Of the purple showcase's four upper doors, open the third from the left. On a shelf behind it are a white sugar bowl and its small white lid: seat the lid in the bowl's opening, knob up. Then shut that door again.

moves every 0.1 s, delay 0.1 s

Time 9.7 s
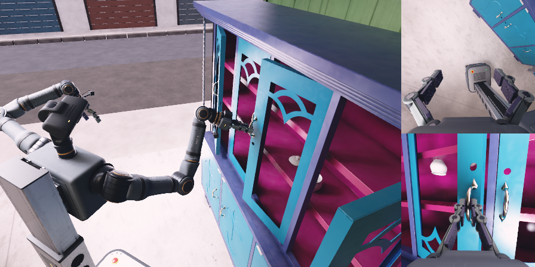C535 R552656485594534498502500600011e477702444 L345683545530595512583481448106e264649489

R475499475500508500500
R482499480500507500500
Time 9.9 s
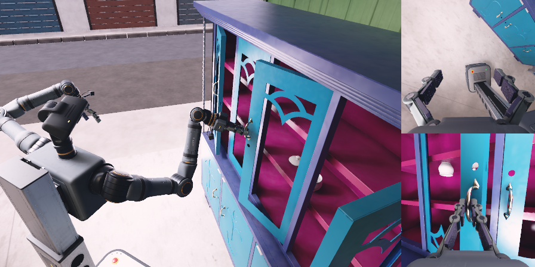C535 R547656480594534494507500600011e476704443 L345683544530595512583481448106e265649489

R488499486500505500511
R493499491
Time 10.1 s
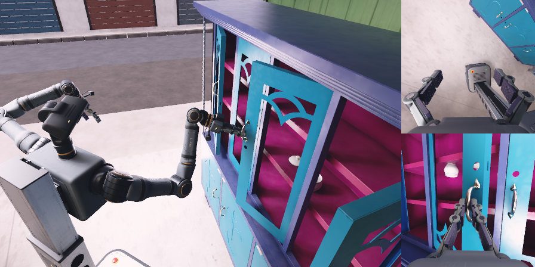C535 R544656477594534491510500600011e475706443 L345683544530595513583481448106e265649489

hold
R499500498
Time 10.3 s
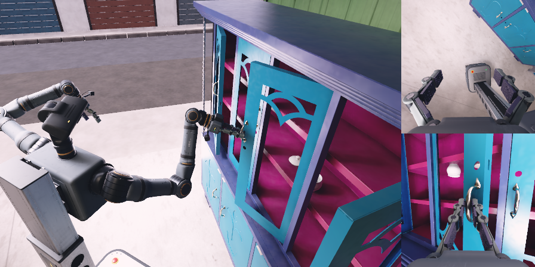C535 R543656476593534489512500599019e475706443 L345683544530595513583481448106e265649489

hold
hold
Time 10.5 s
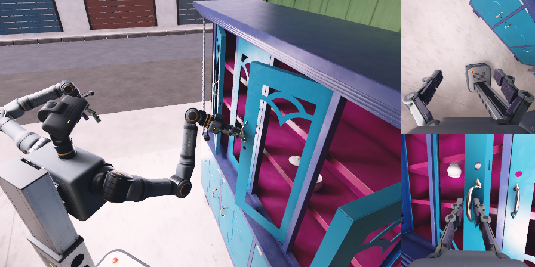C535 R543656476593534489512500599022e475706443 L345683544530595513583481448106e265649489

hold
hold
R489506501
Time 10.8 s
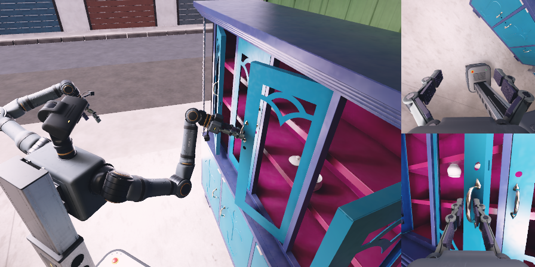C535 R543656476593534489512500599022e474706443 L345683544530595513583481448106e265649489

R479513504501499499500
R475523511501498498500
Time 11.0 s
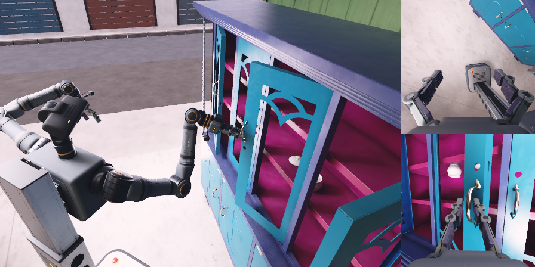C535 R541657476593534489512500599022e474707444 L345683544530595513583481448106e264649489

R480527518500497497491
R492533524500497496500
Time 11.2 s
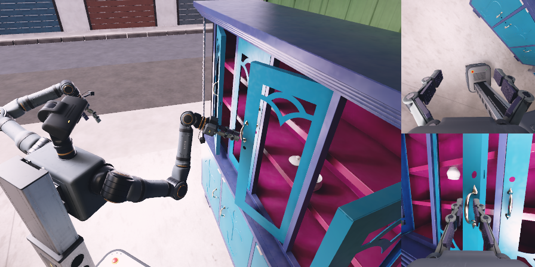C535 R536661478594533490511499599022e470711444 L345683544530595513583481448106e265649489

R502536528500496495500
R513540530500496494500
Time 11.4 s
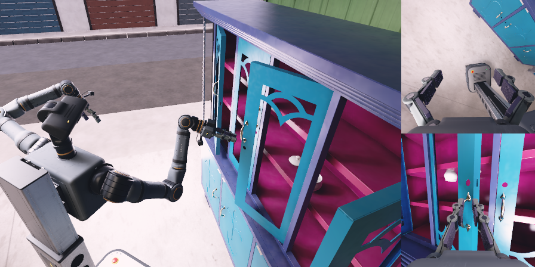C535 R535667483595531492509499600013e465715445 L344683544530595513583481448106e265648489

R520541531500495494500
R527542529500495493500
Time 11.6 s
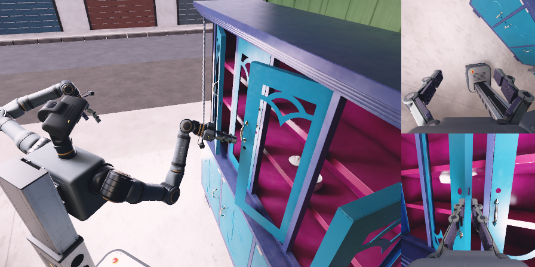C535 R537674488596527494507499600013e461719444 L345683544530595513583481448106e265649489

R531542526500494493500
R534542522499494492500
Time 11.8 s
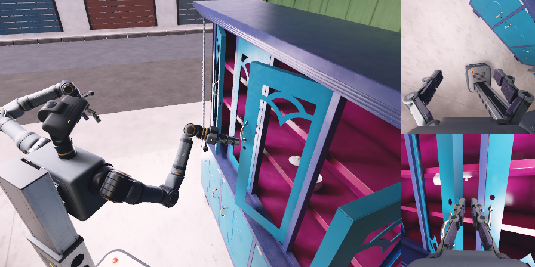C535 R542681494597523496504499600013e460721442 L345683544530595513583480448106e265649489

R535541517499494492500
R533539511500494492500
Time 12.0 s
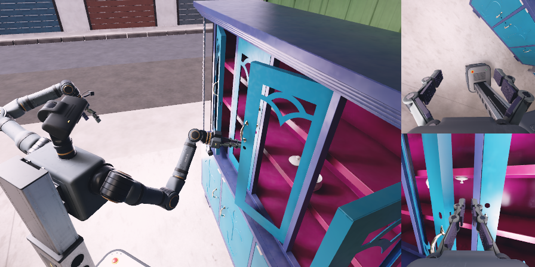C535 R548688498598519499501500600013e460723439 L345683544530595513583480448106e265649489

R528536505500495492500
R519531496500496491500
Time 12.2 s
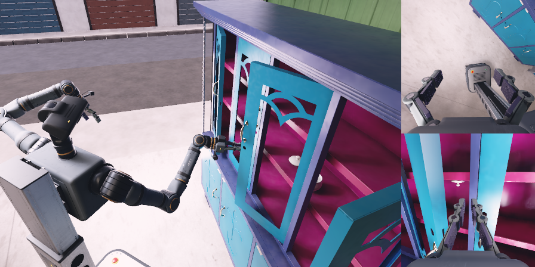C535 R553695500599514502498500600013e461724436 L345683545530595513583480448106e264649489

R508527488500497491500
R491519474500499490500
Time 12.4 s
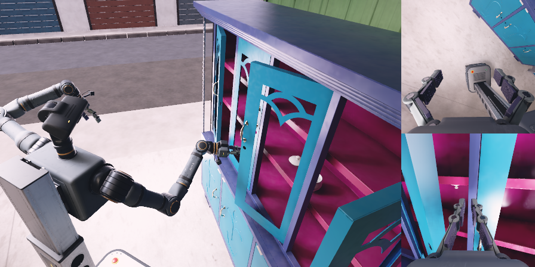C535 R556701500600509504496500600013e462725433 L345683544530595513583480448106e264649489

R476512464501501489500
R466507456501504489500
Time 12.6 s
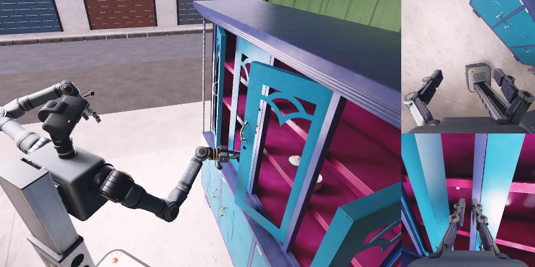C535 R555704496600503505495500600013e461728428 L345683545530595512583480448106e264649489

R463504452501505489500
R466504448500506489500
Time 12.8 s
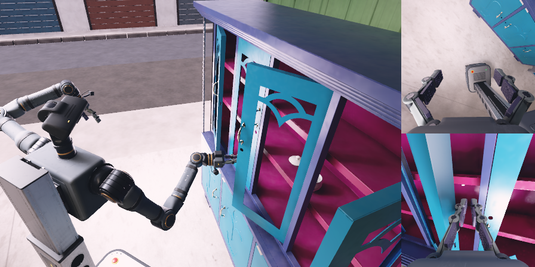C535 R548705489600497503497500600012e458733420 L344683545530595512583480448106e264649489

R468503445500505489500
R470503443500505489500 L500499498
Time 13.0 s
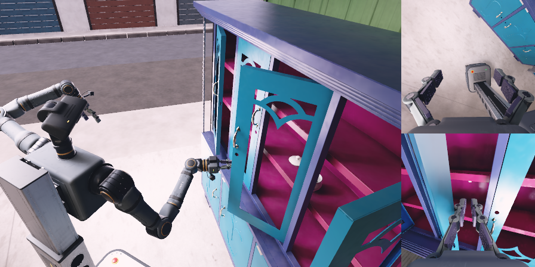C535 R541706477599489500500500600013e453736407 L345683544530595512583480448106e265648489

R472502441500505489500
R476502440499506488500
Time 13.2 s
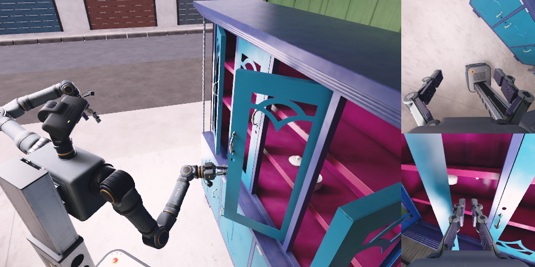C535 R537707470599484499501500600013e452737401 L345683544530595512583480448106e265648489

R480502439499506488500
R485502439499505488500
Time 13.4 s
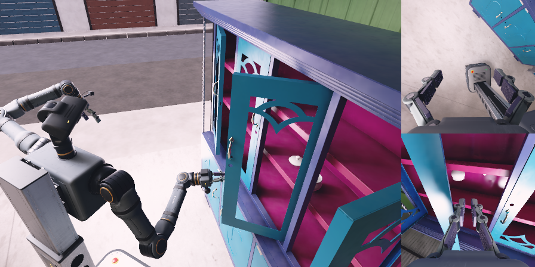C535 R533707458597476495505500600013e453733384 L344683544530595513583480448106e264649490

R489502441499505489500
R494502443499505489500
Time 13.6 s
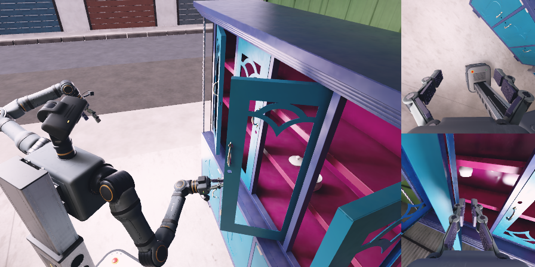C535 R531708450596471494506501600013e455730378 L344683544530595512583480448106e264649490

R497502447499505490500
R500502452499504490500
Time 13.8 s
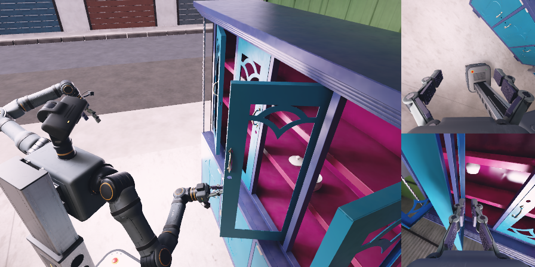C535 R530709441594466493508501600013e460722368 L345683544530595513583480448106e264649490

R501501456499504491500
R503501462499503493500
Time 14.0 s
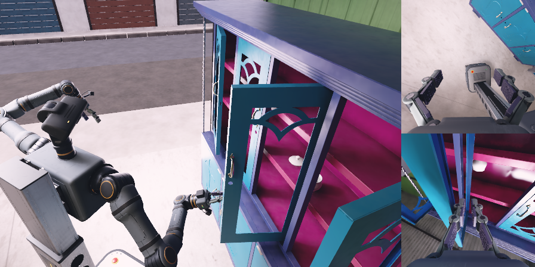C535 R530709433592460492509501600013e466711361 L345683544530595513583480448106e265649490

R503501467499503495500
R504500475499503497500
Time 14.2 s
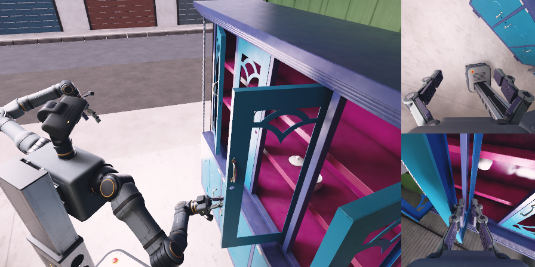C535 R531710426589456492510502599013e475697359 L345683544530595513583480448106e265649490

R503500481
R502499489500503499500
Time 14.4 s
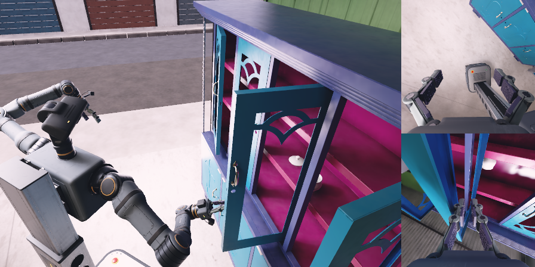C535 R531710423589455492511503599013e478693359 L345683544530595513583480448106e265649490

R501498494
hold
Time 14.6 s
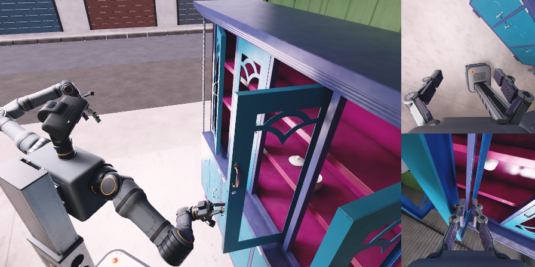C535 R531711422589455491512503599013e480689360 L345683544530595513583481448106e265649490

hold
hold
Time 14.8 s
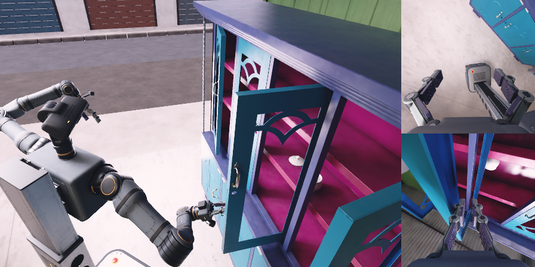C535 R532710421589455490513503599013e480690360 L345683544530595513583481448106e265649490

R506496510500499503500
R514493522501498506500
R524489533501496509500
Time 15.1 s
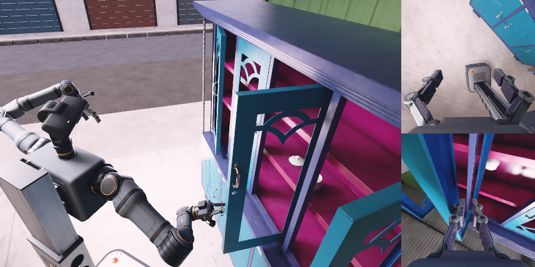C535 R532710422589455490513503599013e480690361 L345683544530595513583481448106e265649490

R531489538501496511527
R538489541501495513500
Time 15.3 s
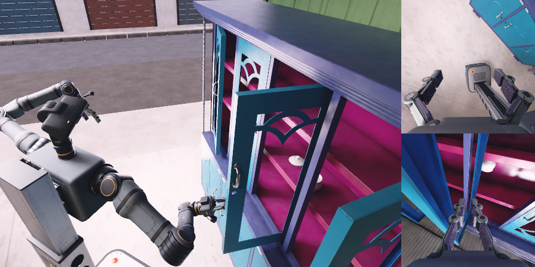C535 R536709427591460491511503599013e481691362 L345683544530595513583481448106e265649490

R543489542501495514500
R547488543501495515500
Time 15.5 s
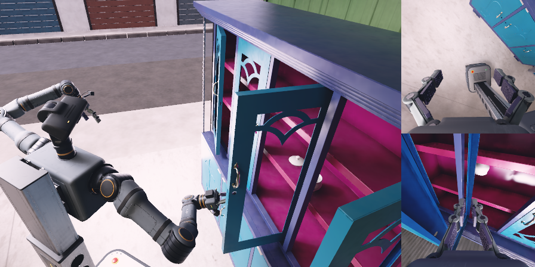C535 R542707434594466493509503600015e482693364 L345683544530595513583481448106e265649490

R549487543500494516500
R551486543500492516500
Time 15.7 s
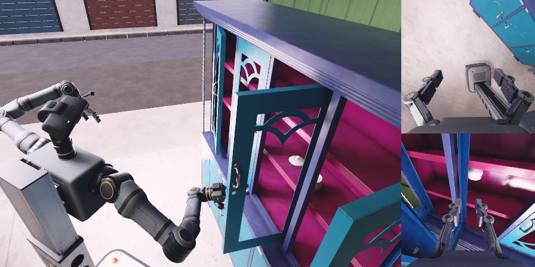C535 R550705441596474495506503600037e482697367 L345683544530595513583481448106e265649490

R552485542500491516500
R553486541500490516500
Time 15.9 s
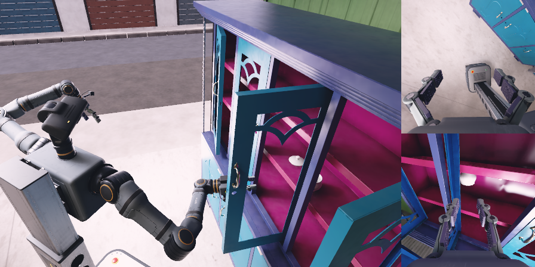C535 R558703449599483497503503600040e482702372 L345683544530595513583481448106e265649490

R552486539500490517500
R551486538499489516500
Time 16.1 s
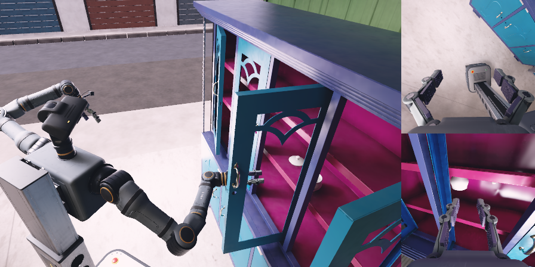C535 R568700456600492502498503600040e483705378 L345683544530595513583481448106e264649490

R550485536499489515500
R548486534499488514500
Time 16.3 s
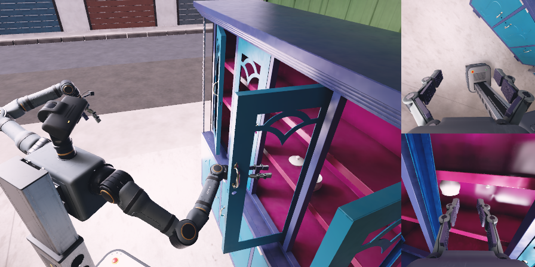C535 R577698463600502507493503600040e484708386 L345683544530595513583481448106e264649490

R546486531500489513500
R541487528500489512500
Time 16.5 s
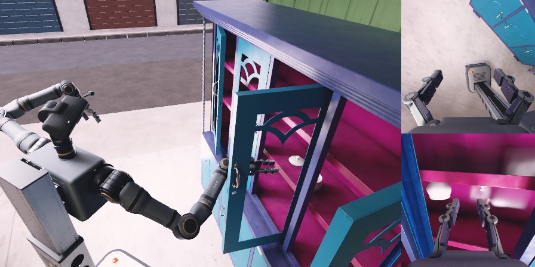C535 R587695470598513515485503599040e487708399 L345683544530595513583481448106e264649490

R536488524500490511500
R530490520500491509500
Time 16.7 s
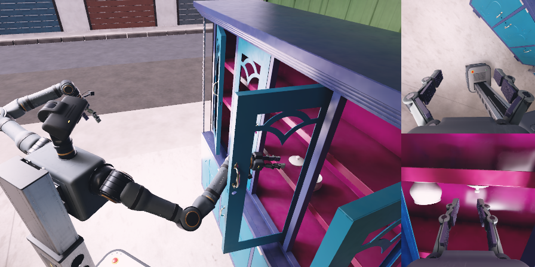C535 R593694474597518519480502598040e487707404 L345683544530595513583481448106e264649490

R523492516500492507500
R514494510
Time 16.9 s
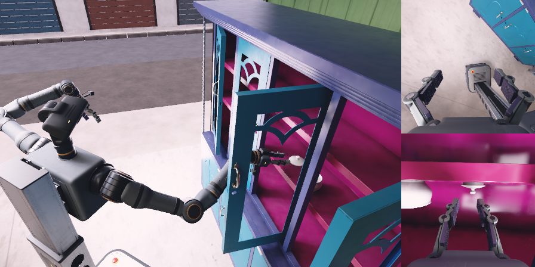C535 R599692478594524524475501597040e489704411 L345683544530595513583481448106e264649490

R506497505500497502500
hold
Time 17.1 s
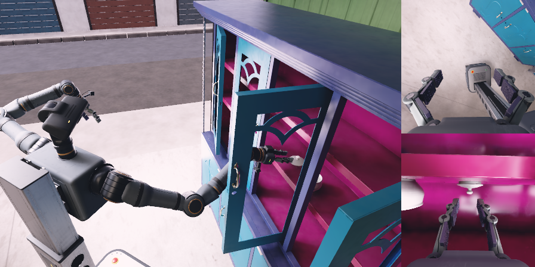C535 R602691480592527528471500596040e490701415 L345683544530595513583481448106e264649490

R499499499
hold
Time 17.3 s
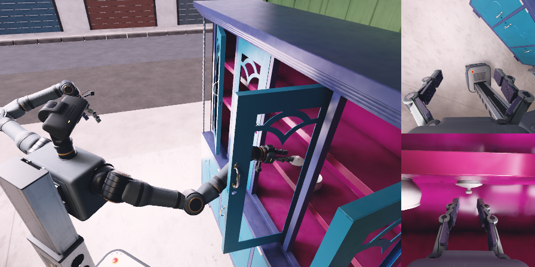C535 R603691481592528528471500596040e490700416 L345683544530595513583481448106e264649490

R499499499
R501500500
R505501501
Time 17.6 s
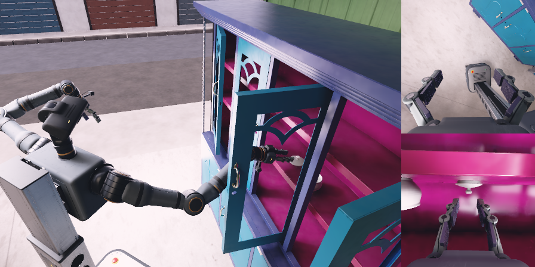C535 R603691481592528528471500596040e490700416 L345683544530595513583481448106e264649490

R510502502500499500500
R515504504
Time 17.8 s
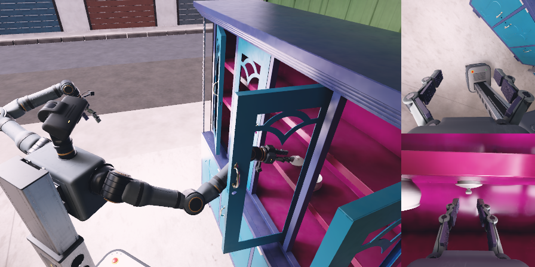C535 R603691481592528528471500596040e490700417 L345683544530595513583481448106e264649490

R520505505500498500500
R523506506
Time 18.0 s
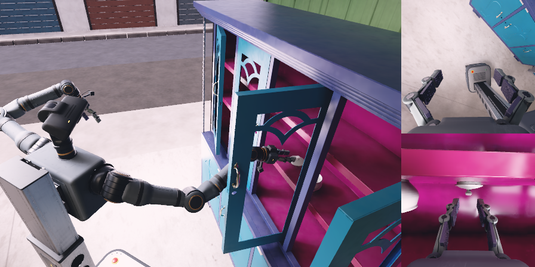C535 R606692482592528529470500595040e490699419 L345683544530595513583481448106e264649490

R522506506
R519505506500499500500
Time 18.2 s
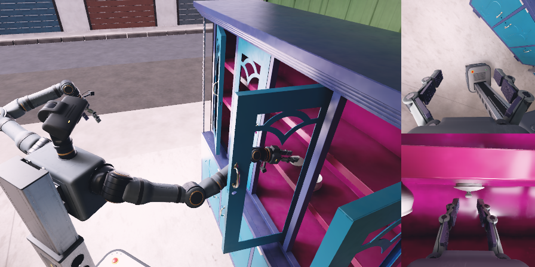C535 R610693483591528530469500595040e491695423 L345683544530595513583481448106e264649490

R514504505
R509502503500499500500
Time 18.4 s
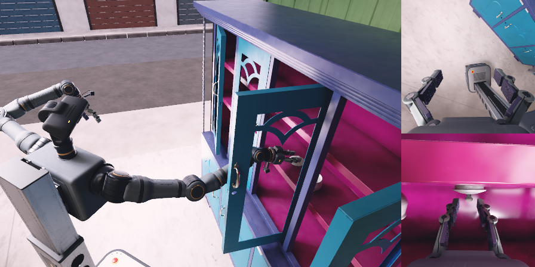C535 R614695484591528530468500595040e491690428 L345683544530595513583481448106e264649490

R504500501
hold
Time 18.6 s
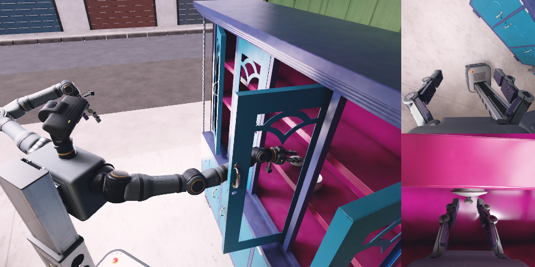C535 R616696485591528531468500595040e492685431 L345683544530595513583481448106e264649490

hold
R498499498500500500476
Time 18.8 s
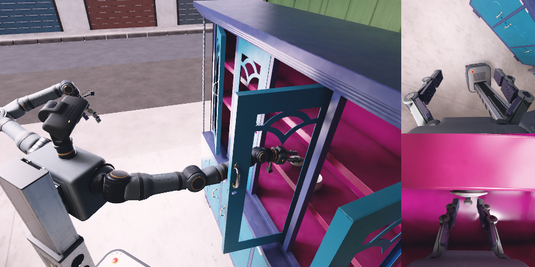C535 R617696485591528531467500595040e492683432 L345683544530595513583481448106e264649490

hold
hold
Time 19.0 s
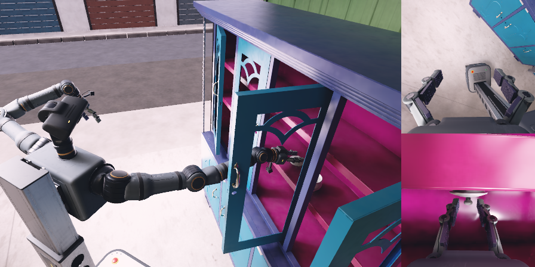C535 R617696485591528531467500595040e492683432 L345683544530595513583481448106e264649490

hold
hold
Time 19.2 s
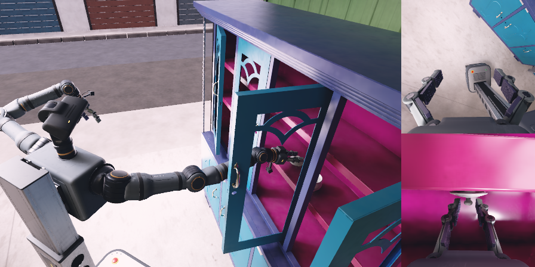C535 R617696485591528531467500595029e492683432 L345683544530595513583481448106e264649490

R498498499
R498498499501500499496
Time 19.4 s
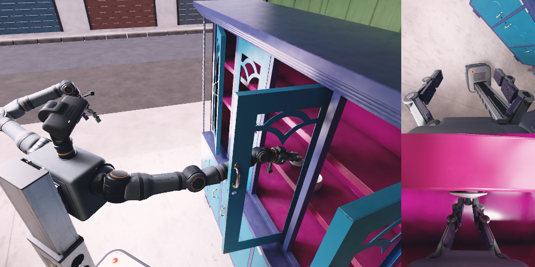C535 R617696485591528531467500595019e492683432 L345683544530595513583481448106e264649490

hold
hold
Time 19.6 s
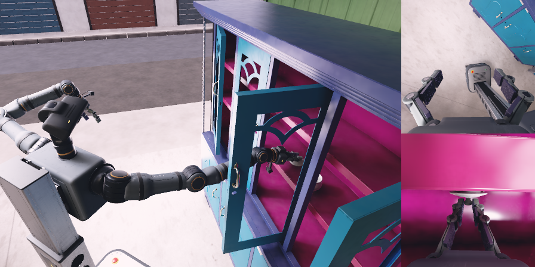C535 R617696485591528531467500595018e492683432 L345683544530595513583481448106e264649490

R498499498500500500500
hold
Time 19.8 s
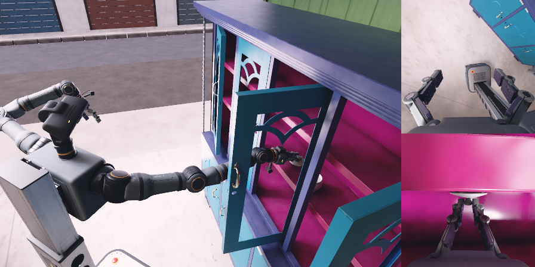C535 R617696485591527531467500595018e492684432 L345683544530595513583481448106e264649490

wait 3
R498498499
R497498499
hold
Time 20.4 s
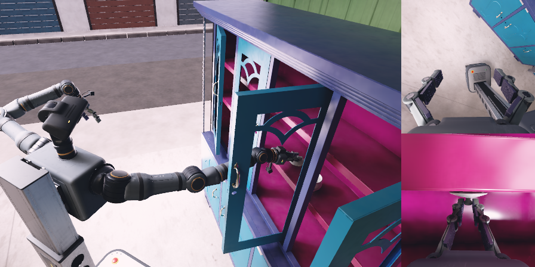C535 R617696485591527531467500595018e492684432 L345683544530595513583481448106e264649490

hold
hold
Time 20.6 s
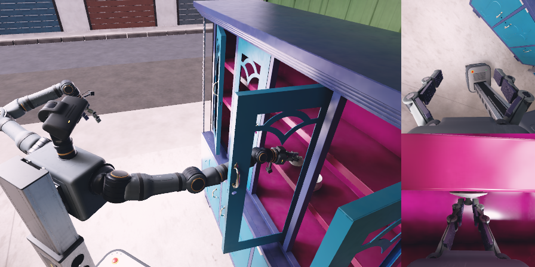C535 R616696485591527531467500595018e492684431 L345683544530595513583481448106e264649490

R498494498
R498488496500501500500
R498478490500504500500
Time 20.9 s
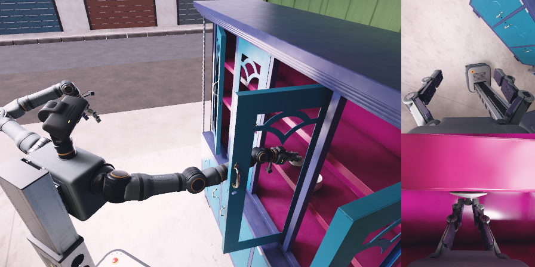C535 R616695485591527531467500595018e492685431 L345683544530595513583481448106e264649490

R498470483500507500500
R498462474500512500500
